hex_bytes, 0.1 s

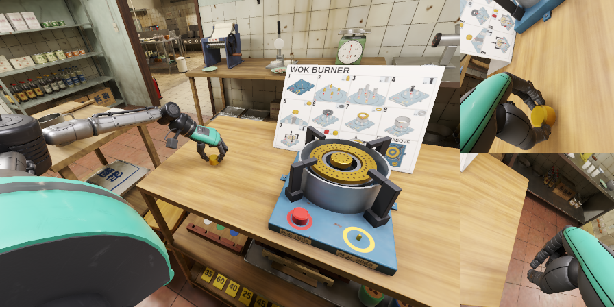R 544 267 59, -1 100 -1, 68 1 73, 0, tips 15 38 124, 16 55 126, 6 44 74, -10 40 66, -21 39 60. L -104 418 561, -1 98 20, -100 0 -4, 28, tips 15 -24 124, 24 -67 125, 6 -68 125, -10 -40 62, -21 -40 56. Base. Head 43 30. Camera 446, -6 58 81, 99 10 0

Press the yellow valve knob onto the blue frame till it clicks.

800800800800800800FFF8008008008008008008008008008008008008008008008B67B475F80F80084CDC48008008008008008008008008008018007EA800800800800800800800800
